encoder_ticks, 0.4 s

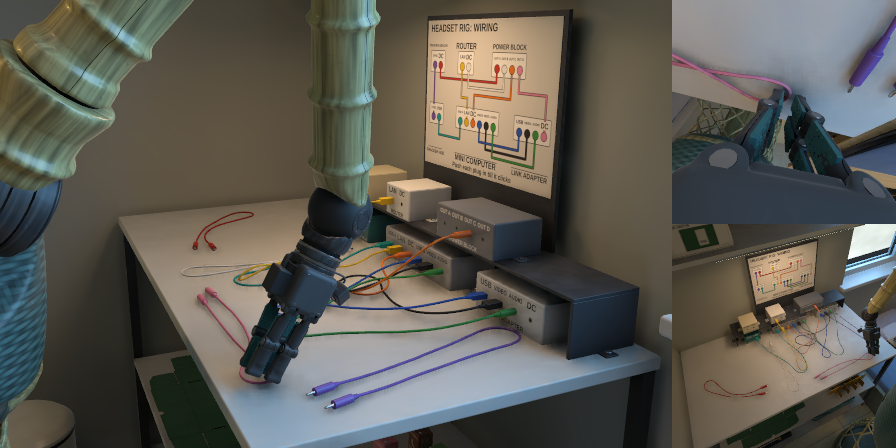R joints 149 26 -10 138 -24 -39 27, 363 -322 34, -46 18 -87, -37 -93 0, 14. Torso joints 561. Camera -192 -1020 464, 68 68 -26, 71 -71 -1
3746,2345,1937,3616,1771,1604,2358,14,561

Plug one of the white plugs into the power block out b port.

3818,2337,1930,3623,1794,1543,2349,14,561
